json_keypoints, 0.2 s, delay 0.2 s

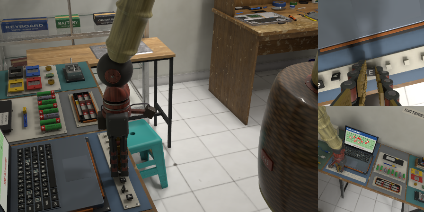R 556 -112 28, 1 0 -100, -6 -100 0, 15. Base. Camera 598 672 628, -16 -87 -47, -98 18 1
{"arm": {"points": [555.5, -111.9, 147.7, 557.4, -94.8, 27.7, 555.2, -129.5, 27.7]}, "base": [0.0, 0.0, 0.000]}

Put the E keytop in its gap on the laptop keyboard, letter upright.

{"arm": {"points": [622.3, -99.1, 172.0, 623.8, -84.9, 52.0, 622.7, -113.9, 52.0]}, "base": [0.2, 0.0, 0.000]}
